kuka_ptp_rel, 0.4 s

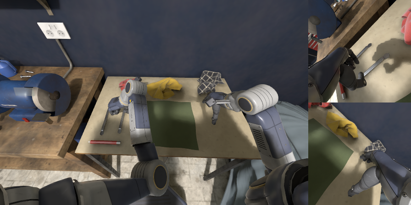R joints 72 46 -64 124 41 -97 22, 428 -277 945, 0 0 -100, 100 0 0, 96, tips 15 -12 123, 21 106 124, 4 106 125, -13 107 122, -28 104 102. L joints -61 51 61 84 -79 -92 62, 502 151 866, 0 0 -100, -28 -96 0, 15, tips 17 -26 107, 17 -68 107, 6 -44 75, -10 -40 66, -22 -39 60. Torso joints 545. Base. Head -3 50. Camera 110 -6 1402, 64 -3 -77, -5 -100 0

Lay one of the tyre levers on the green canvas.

R: PTP_REL {A1 -0.04, A2 0.12, A3 0.15, A4 0.09, A5 0.14, A6 -0.14, A7 0.07}
L: PTP_REL {A1 3.21, A2 2.33, A3 1.50, A4 -6.09, A5 -3.45, A6 -1.09, A7 9.72}
L: GRIP(15.9)
